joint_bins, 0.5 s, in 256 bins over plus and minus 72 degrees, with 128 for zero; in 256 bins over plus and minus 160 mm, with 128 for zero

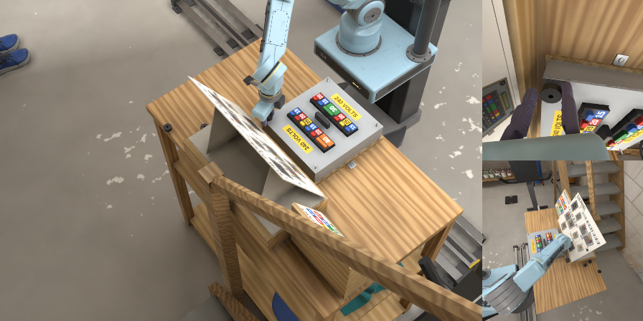R joints 12 40 46 90 -52 74 -91, 583 158 85, 1 0 -100, -92 -39 -1, 37. Torso joints 452. Base. Camera 1253 1090 1613, -27 -47 -84, -81 59 -6

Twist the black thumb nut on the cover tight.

128 129 129 126 126 130 117 0 128 128 128 128
